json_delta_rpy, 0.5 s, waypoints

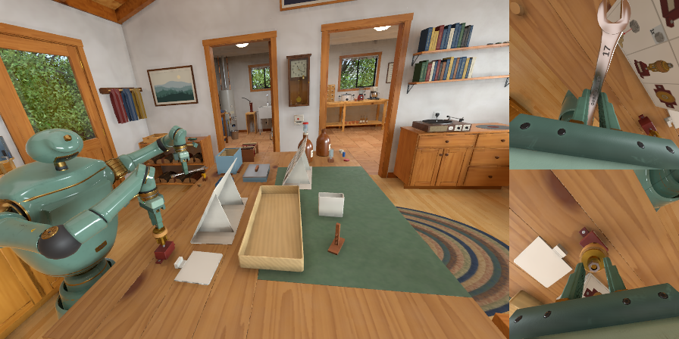R 506 -7 155, 0 0 -100, -90 43 0, 33. L 443 366 230, 0 0 -100, 68 -73 0, 16. Base. Camera 1072 -623 630, -22 91 -36, 98 20 -8

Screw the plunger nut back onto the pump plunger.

{"right": {"position": {"x": -0.1, "y": -0.3, "z": 0.0}, "rotation": {"roll": 0.0, "pitch": 0.1, "yaw": 1.3}, "grip": 0.00}, "left": {"position": {"x": 0.0, "y": -0.1, "z": 0.5}, "rotation": {"roll": 0.1, "pitch": -0.1, "yaw": 0.0}, "grip": 0.00}}
